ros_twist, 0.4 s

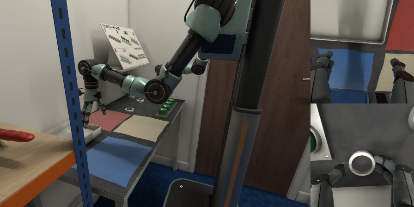R 448 -482 784, 0 0 -100, 100 -4 0, 54, tips 0 -37 146, 12 34 147, -12 35 147. L 545 237 875, 0 0 -100, 0 -100 0, 126, tips 0 75 145, 12 -74 147, -12 -74 147. Base. Camera 58 830 1216, 29 -89 -34, -95 -32 3

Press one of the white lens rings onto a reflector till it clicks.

right_twist: {linear: {x: -0.073, y: 0.042, z: 0.072}, angular: {x: 0.00, y: 0.00, z: 0.00}}
right_gripper: {position: 0.040}
right_thumb: {thumb_x: 0.000, thumb_y: 0.000, thumb_z: 0.000}
right_index: {index_x: 0.000, index_y: 0.000, index_z: 0.000}
right_middle: {middle_x: 0.000, middle_y: 0.000, middle_z: 0.000}
left_twist: {linear: {x: 0.000, y: 0.000, z: 0.000}, angular: {x: 0.00, y: 0.00, z: 0.00}}
left_gripper: {position: 0.126}
left_thumb: {thumb_x: 0.000, thumb_y: 0.000, thumb_z: 0.000}
left_index: {index_x: 0.000, index_y: 0.000, index_z: 0.000}
left_middle: {middle_x: 0.000, middle_y: 0.000, middle_z: 0.000}
cmd_vel: {linear: {x: 0.000, y: 0.000}, angular: {z: 0.000}}
